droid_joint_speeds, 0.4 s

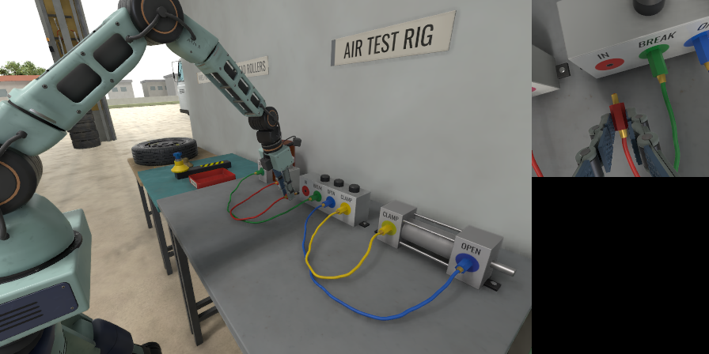R joints -3 44 8 90 -12 27 18, 669 94 65, 33 4 -94, 0 -100 -4, 18. Torso joints 373. Base. Camera 186 -521 409, 51 79 -34, 83 -55 -5

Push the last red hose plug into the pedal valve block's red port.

[0.06, 0.17, 0.05, -0.34, 0.02, 0.20, -0.11, 1.00, 0.000, 0.000, 0.000, 0.000]
